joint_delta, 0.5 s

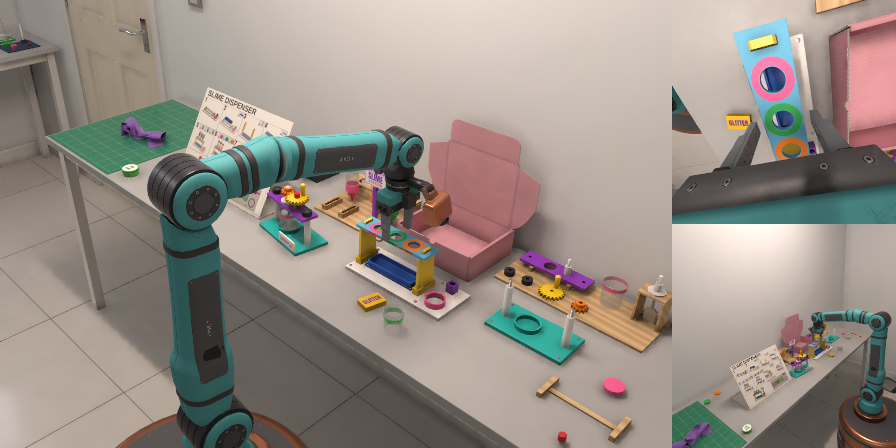R joints 5 -4 106 0 78 84, 608 -50 944, 0 0 -100, 100 1 0, 70. Base. Camera -519 -999 1838, 60 62 -51, 72 -69 0

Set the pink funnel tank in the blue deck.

R397553369498578490488
